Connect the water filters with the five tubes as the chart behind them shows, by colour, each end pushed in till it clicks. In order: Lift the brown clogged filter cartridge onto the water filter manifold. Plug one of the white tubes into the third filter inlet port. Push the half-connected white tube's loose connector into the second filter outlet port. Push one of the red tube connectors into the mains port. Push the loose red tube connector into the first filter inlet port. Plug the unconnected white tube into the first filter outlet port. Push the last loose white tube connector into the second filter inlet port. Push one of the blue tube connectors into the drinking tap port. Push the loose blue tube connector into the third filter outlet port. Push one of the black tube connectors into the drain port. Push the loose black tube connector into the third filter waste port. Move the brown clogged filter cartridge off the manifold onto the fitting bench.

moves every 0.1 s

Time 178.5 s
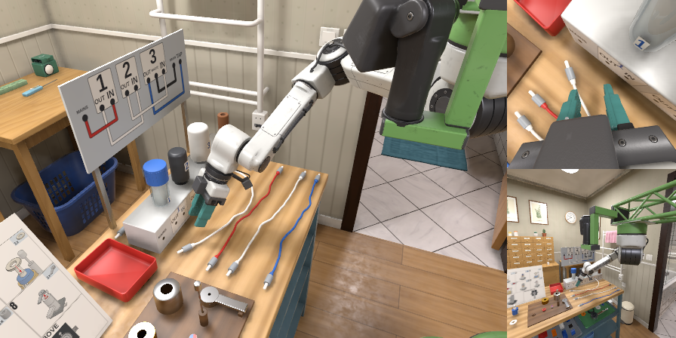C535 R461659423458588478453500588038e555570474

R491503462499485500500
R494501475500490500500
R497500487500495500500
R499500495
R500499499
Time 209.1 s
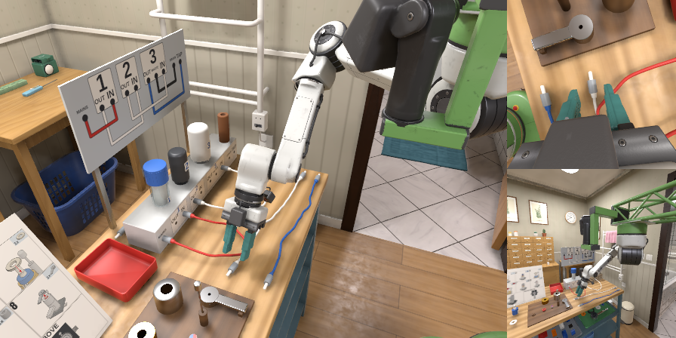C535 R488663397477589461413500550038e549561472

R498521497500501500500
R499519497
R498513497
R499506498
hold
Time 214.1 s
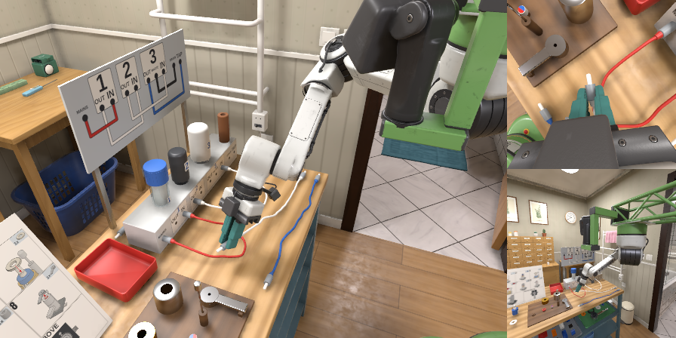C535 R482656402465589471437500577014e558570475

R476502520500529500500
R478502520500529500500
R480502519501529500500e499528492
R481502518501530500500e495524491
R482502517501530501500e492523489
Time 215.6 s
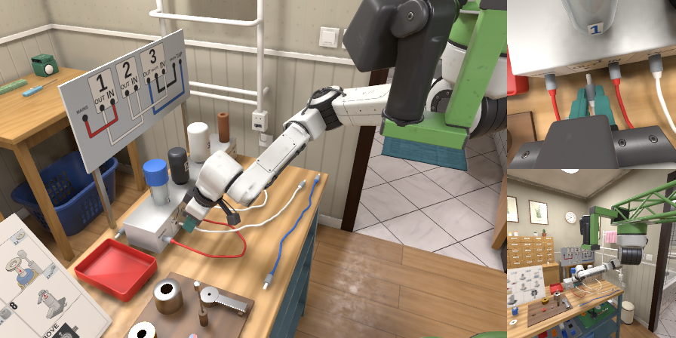C535 R457663424458589517538500592014e550597463

hold
hold
R498500501
R495501502
R494501503
R494501502
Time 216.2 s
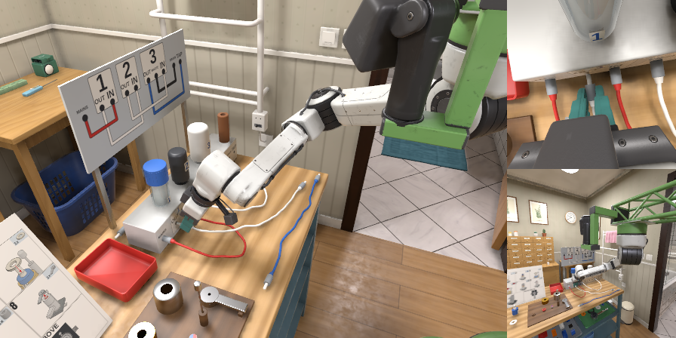C535 R455663425458589517538500592014e549597462

R493500503
R492500503501500501500
R494499503
hold
hold
hold
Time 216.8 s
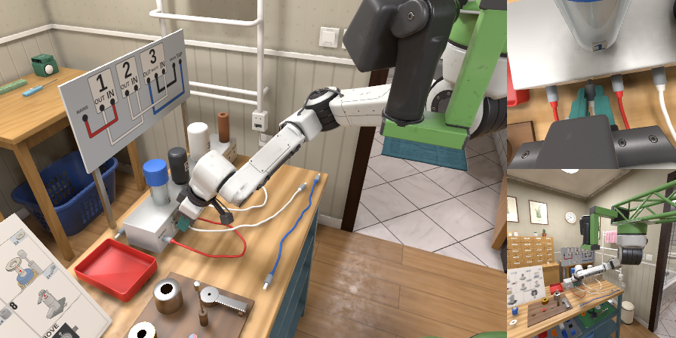C535 R453664425458589517538500592014e547597461

R496498503500501500500e497496500
R494498504e495495500
R491498506501501501500e495496499
R489498507502501503500
R488498508
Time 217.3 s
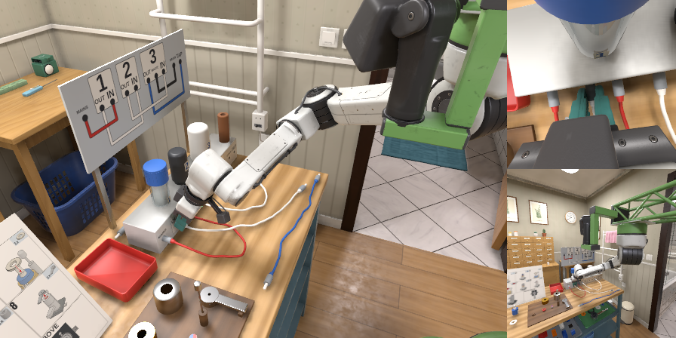C535 R451664426459589518539500592014e546595461

R490497507
R490497507
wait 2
R495498504500501502500
R500499501500500500500
R501499500500500500500
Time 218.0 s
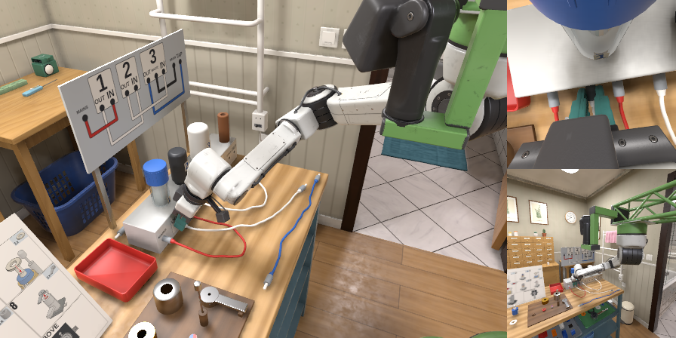C535 R451664426460590517539500592014e545595461

hold
hold
Re497492502
Re492478505
Re487469505
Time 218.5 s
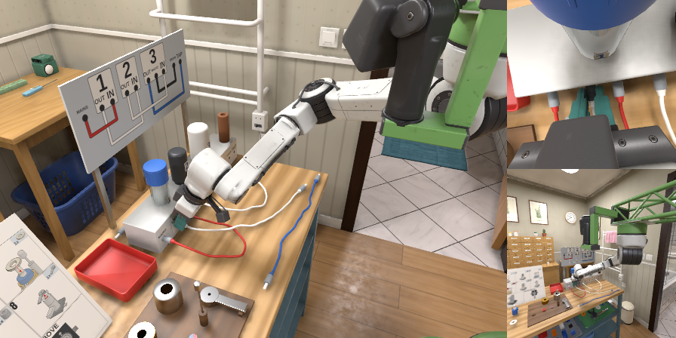C535 R451664426460590517539500592014e544591462

Re486466504
Re486466502
Re485467499
Re486470497
Re490479497
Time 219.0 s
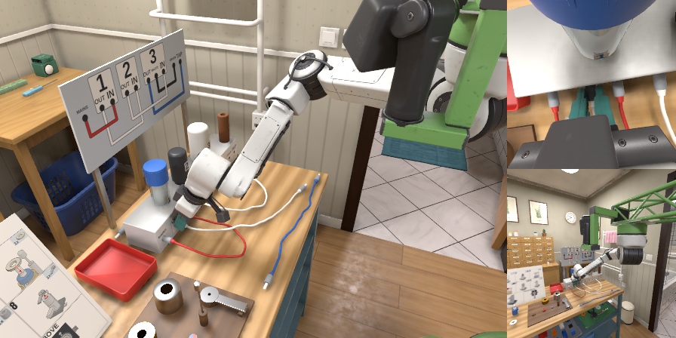C535 R451664426460590517539500592014e537574462

hold
hold
R501499500500500500524
hold
hold
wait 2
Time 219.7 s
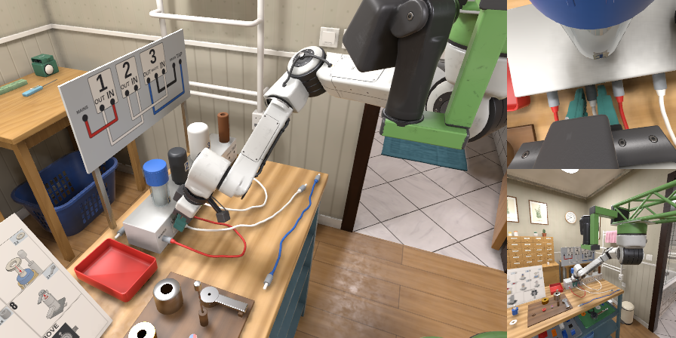C535 R451663426460590517539500592025e536572462

hold
hold
hold
hold
R503494500500501500500
R507488500500502500500
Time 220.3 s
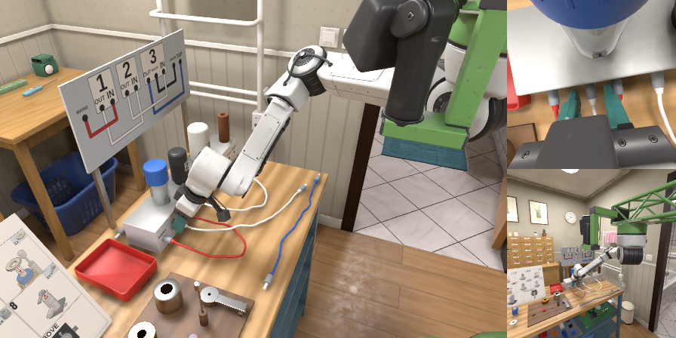C535 R452662426460590517539500592038e536572462

R518483505500508500500
R531482512500516500500e517492513
R540487519500523500500e522496515
R543495524500527500500e524504514
R545501526500530500500e525508513
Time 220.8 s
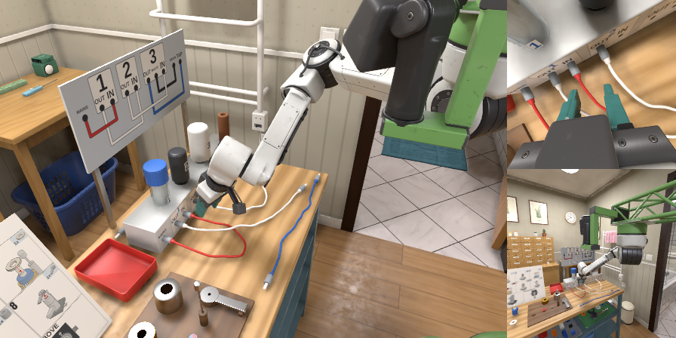C535 R470656435468590530569500572038e545569469

R546502527501530500500e525508512
R546502526501530500500e525508511
R545501526500530500500
R546501525500530500500
R546502525501529500500e530509509
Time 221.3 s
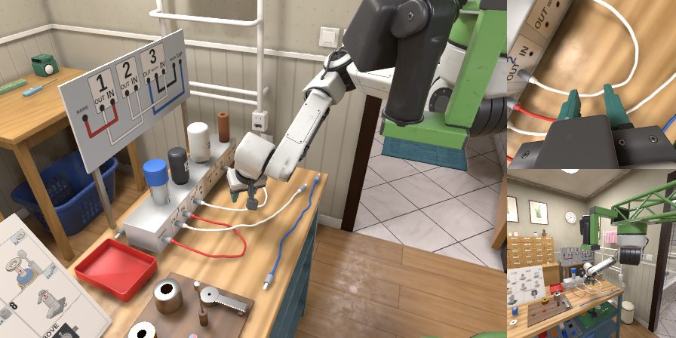C535 R494657448488590542597501526038e560575475

R546503525501529499500e530508508
R546503525500530499500e532508507
R546503524500530500500e534508506
R546502524501529500500e535507505
R546503523501529499500e536507504
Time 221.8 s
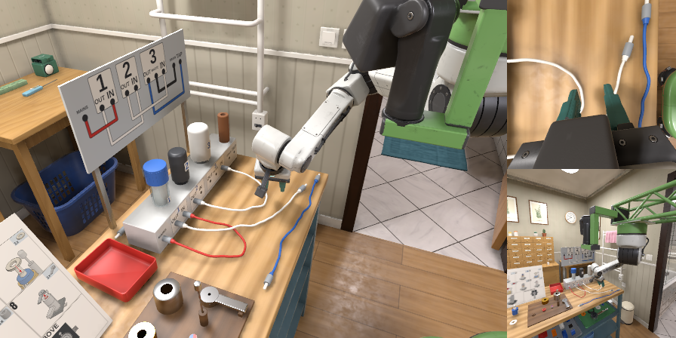C535 R518659461512589543596500473038e578579478

R545503522500529499500e537508502
R540503519500526500500e534507500
R534503516500522500500e529505499
R524502511500515500500
R515501508500510500500
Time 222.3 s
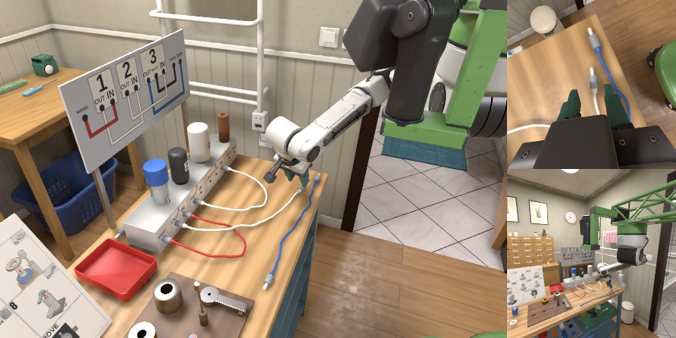C535 R536660469527590535579500439038e595581479

R507500504
hold
hold
R500506500501500499500
R500513500
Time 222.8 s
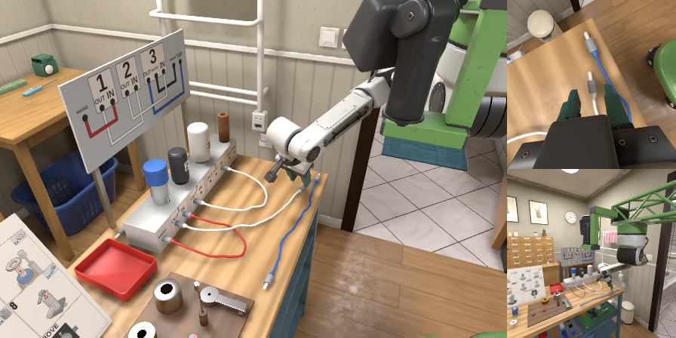C535 R537662470529589535577500436038e596582478

R501519501
R502520503
R502518503e499506498
R502512503
R501506501500500500500
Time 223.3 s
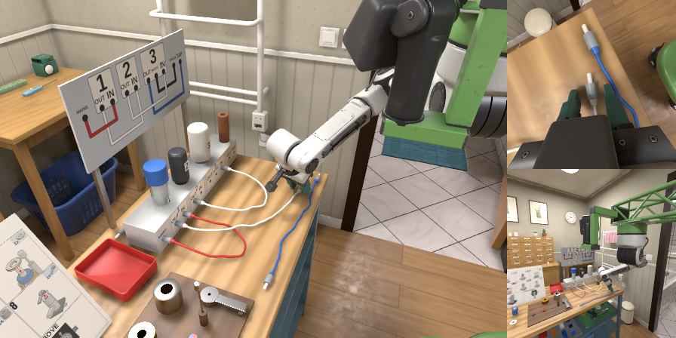C535 R537670471529589535577500436038e595586477

hold
hold
hold
R500500500500500500462
hold
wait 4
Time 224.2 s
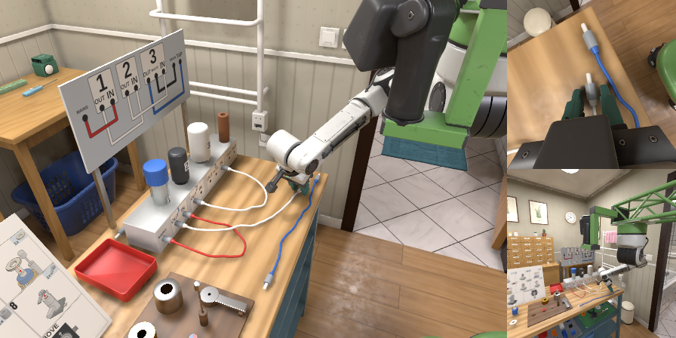C535 R537671471529589535577500436024e595587477

hold
hold
hold
hold
R499495500
R498488500500499500500
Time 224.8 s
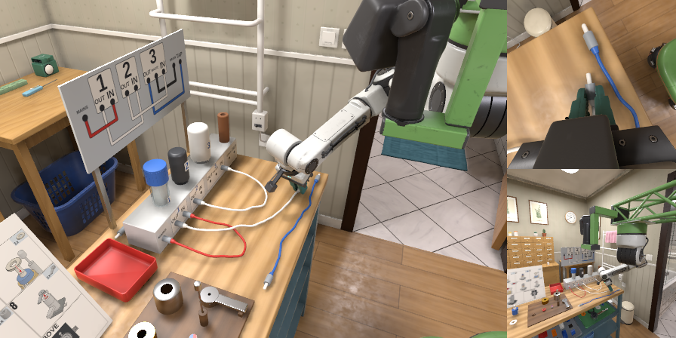C535 R537669471529589535577500436014e595587477

R492483498500493500500
R482481496500484500500
R473484494500476500500e481482505
R468490493500472500500e477483504
R466494493500471500500e478485503
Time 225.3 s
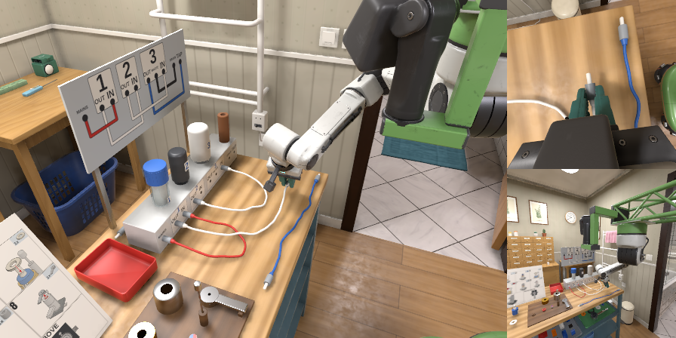C535 R525662468515589543595500468014e589579479

R465496492500470500500e479486502
R465497491499470500500e481487501
R465496491499470500500e483489500
R465496490500470501500e484487500
R465497490500470501500
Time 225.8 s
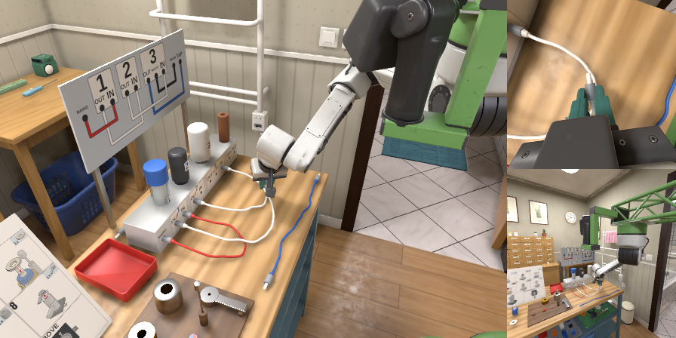C535 R507660464490589545598500522014e578573480

R465498490499470500500
R465498490499470500500e486487499
R466498489500470501500e487486499
R466498488500470501500e485486498
R466498488500470500500
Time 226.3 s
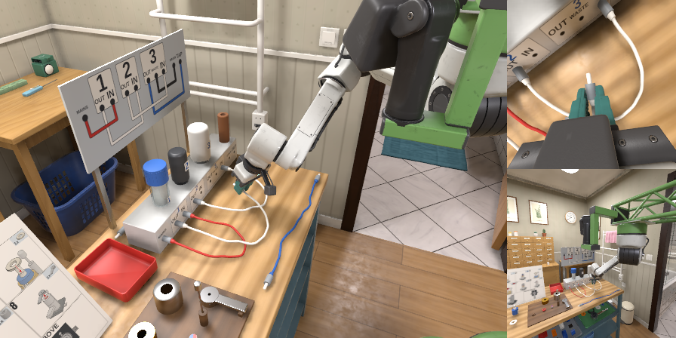C535 R488660458468589533572500570014e570566479

R467498488500470500500
R467500491499473500500e493502498
R467504495499478500500e491507497
R472507498500485500500e485507495
R480508501500492500500e485504495
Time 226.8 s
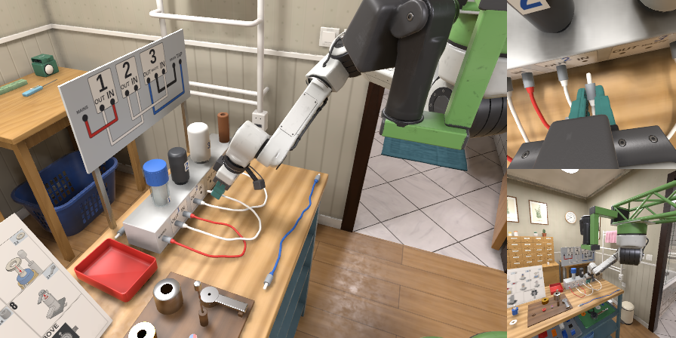C535 R472662455459589518540500592014e563565477

R489506503e492503497
Re498503499
hold
hold
hold
R498501501501499501500
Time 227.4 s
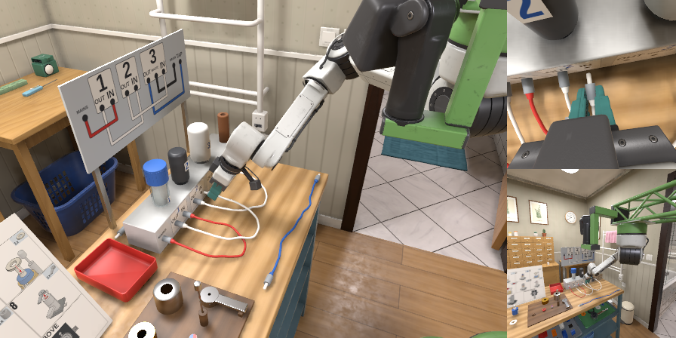C535 R470663456459589517539500592014e561567476

R495502502
R494502502500499500500
R494501503
R493500504500500501500
R492500503
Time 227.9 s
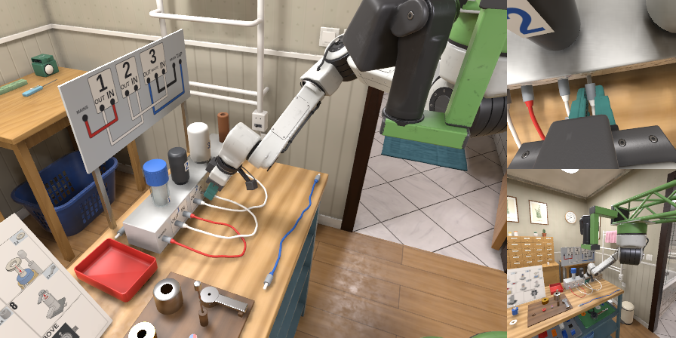C535 R467664457457589517537500593014e560568476

R494499503501500501500
Re496497499
hold
hold
hold
R495498502500501500500
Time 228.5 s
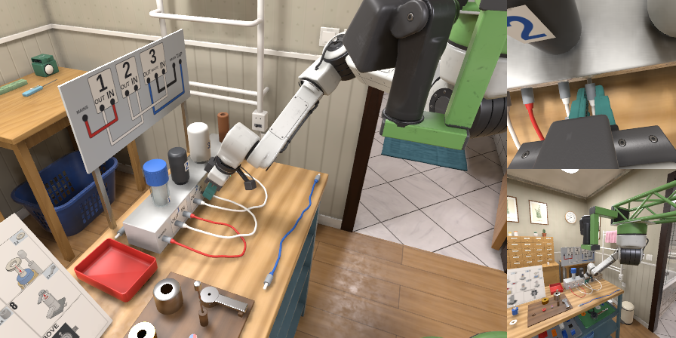C535 R466664458457589517537500593014e559567475

R492498504
R490498505
R488497507502500502500
R487497508502500503500
R487497508
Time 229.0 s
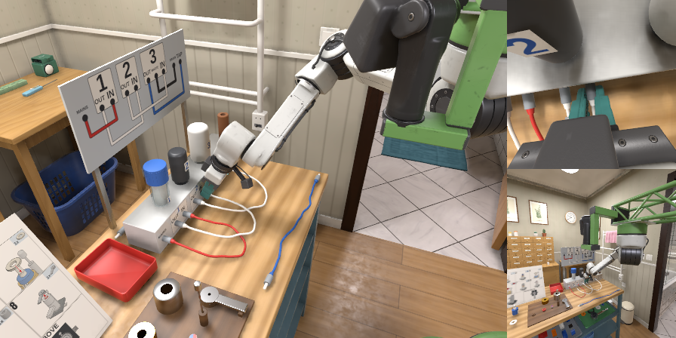C535 R464664458459590517538500593014e556566475

hold
hold
hold
R495498503501500502500
R499499500500500500500e504505501
R500499500
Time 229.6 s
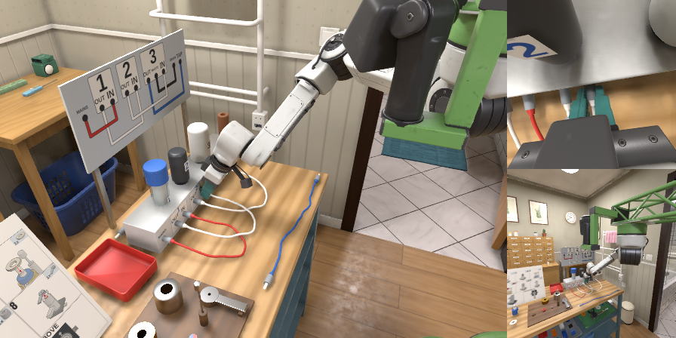C535 R464664458460590517538500593014e557567475

R500499500
hold
hold
R500499500500500500524
hold
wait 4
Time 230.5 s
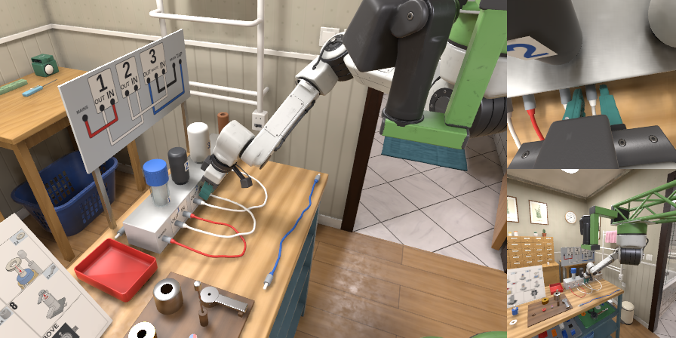C535 R464663458460590517538500593031e557567475

hold
hold
R502497499
R505491499500501500500
R515485501500506500500
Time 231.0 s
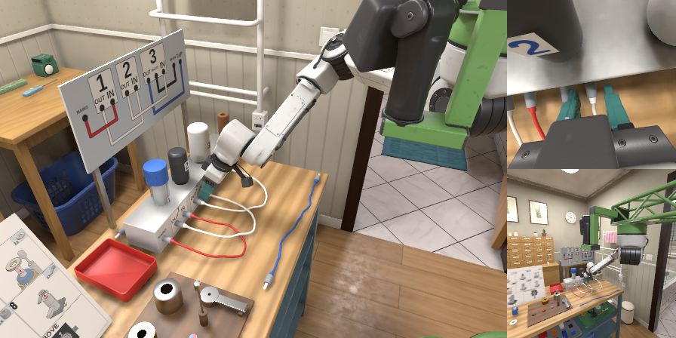C535 R465662458460590517538500592038e558566475

R530481505501513500500
R542485510501520500500e531496510
R548493514500525500500e533501509
R551500517500528500500e534509507
R553501517500529500500e536511506
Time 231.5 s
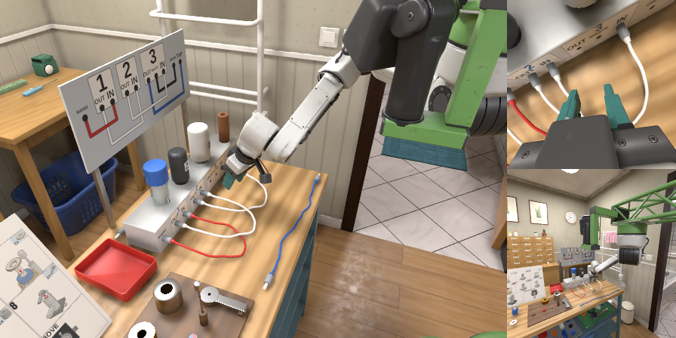C535 R487656463468590531569500572038e574566480

R553501517500529500500e534510504
R553502516501529500500e534509503
R553503516501529500500e532509501
R553504516501529500500e533509500
R553503516500530500500e534510498
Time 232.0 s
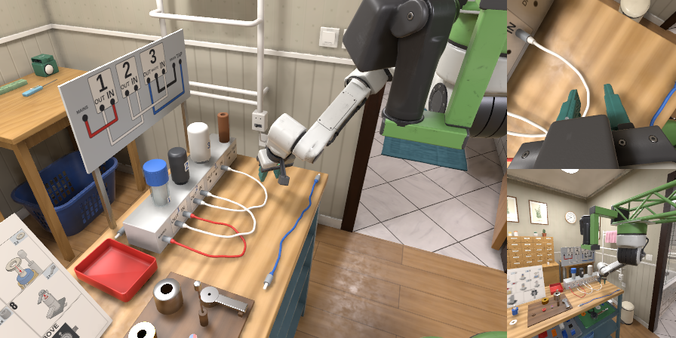C535 R514658472487589543596500528038e592571481

R553503515500530500500e535509497
R553503515500529499500e534509495
R553504514501528499500e535508494
R548503512501526500500e532506493
R541503510500522500500e529508492
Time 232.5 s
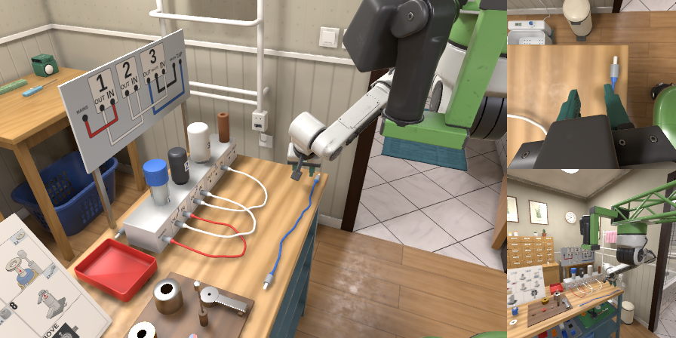C535 R542659479511589544597500476038e611575478

R531502508500517499500e526513491
R520502505500511499500e519517491
R511501503500506500500e511513493
hold
hold
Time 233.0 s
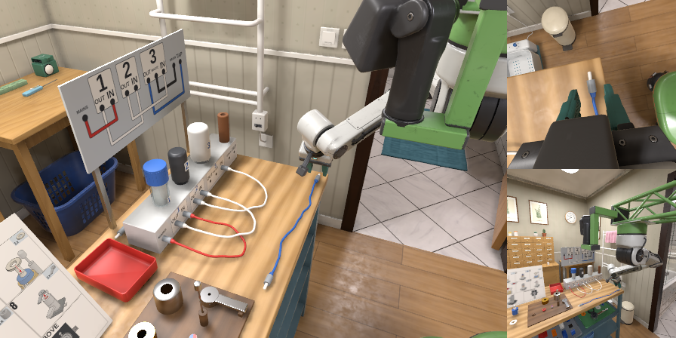C535 R552660482519589541591500459038e620581474

hold
R500505500
R499512501501501500500
R500519503
R501521504
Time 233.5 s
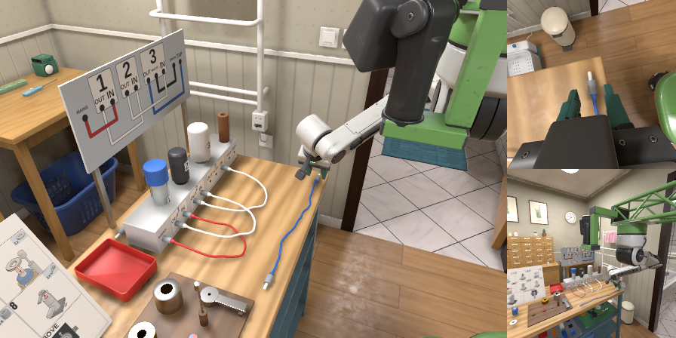C535 R551665482519589542591500458038e619584474

R502518504
R501512502e503512495
R500506501
hold
R500500500
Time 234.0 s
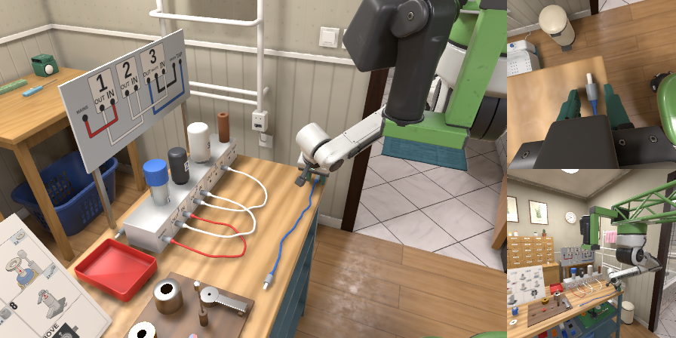C535 R552671483519589542591500458038e619588472

hold
hold
R500499500500500500462
hold
hold
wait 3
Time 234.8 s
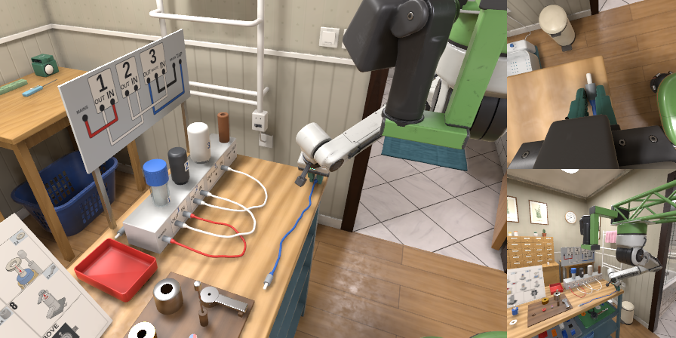C535 R552670483519589542591500458015e619588472

hold
hold
R500496500
R499490500
R490484504500499500500
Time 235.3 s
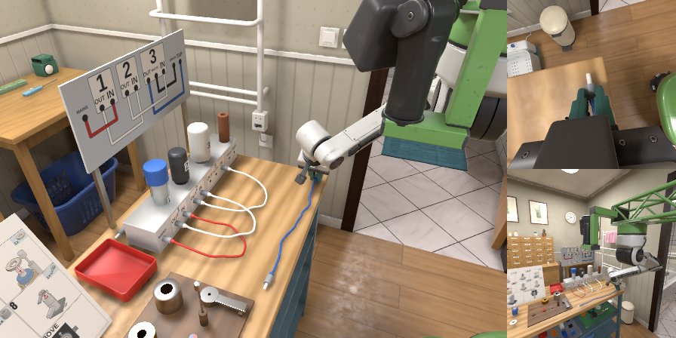C535 R551668483519589542591500458014e620588472

R476480509500497500500
R461481515499495500500e469489512
R450488520499494500500e458492512
R444493522500494500500e452495510
R442495522500493500500e451496507
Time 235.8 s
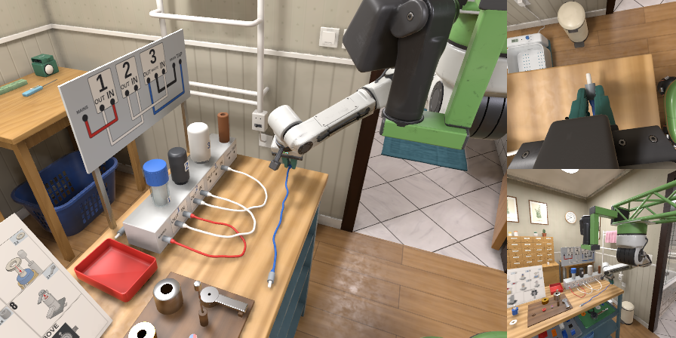C535 R528661493516589543594499467014e603584477

R441494523500490501500e453495504
R441495524500486501500e456493502
R447496523500481501500e465491501
R456496520500476501500e478490501
R470496516500473500500e492489502
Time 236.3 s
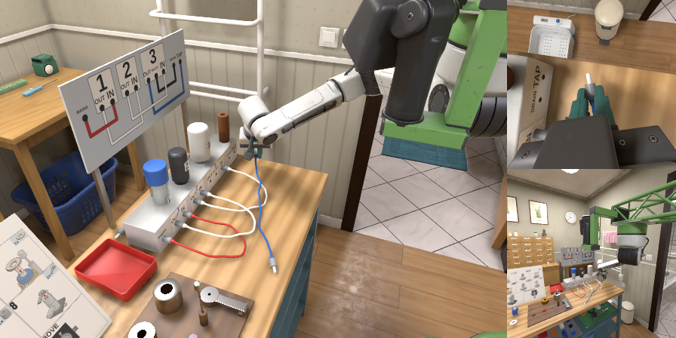C535 R501659504501589545600500498014e582580479

R483498511500471500500e505489503
R492499508500471501500
R498499505500471501500
R501501503500472500500
R501500503500472500500e517486503
